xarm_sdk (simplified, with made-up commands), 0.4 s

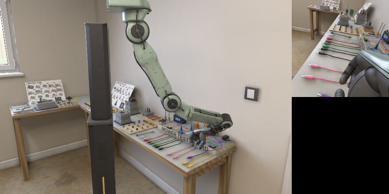R 433 41 57, -41 -11 -91, -27 96 0, 4, tips 22 39 129, 24 73 131, 8 52 89, -14 48 80. Base. Camera -58 -1091 671, 16 96 -23, 99 -16 0
arm.set_servo_cartesian([433.5, 40.9, 56.9, 179.9, -25.1, -164.5])
arm.set_gripper_position(31)
arm.move_thumb(22.5, 39.5, 128.6)
arm.move_index(23.8, 73.3, 130.6)
arm.move_middle(8.3, 52.3, 89.4)
arm.move_ring(-13.5, 48.2, 79.9)
base.move(0.0, 0.0, 0.0)

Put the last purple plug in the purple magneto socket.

arm.set_servo_cartesian([433.6, 40.9, 32.0, 179.9, -25.1, -164.5])
arm.set_gripper_position(29)
arm.move_thumb(22.5, 39.1, 129.2)
arm.move_index(24.4, 73.3, 130.4)
arm.move_middle(8.3, 52.9, 88.8)
arm.move_ring(-13.5, 48.3, 80.0)
base.move(0.1, 0.0, 0.0)
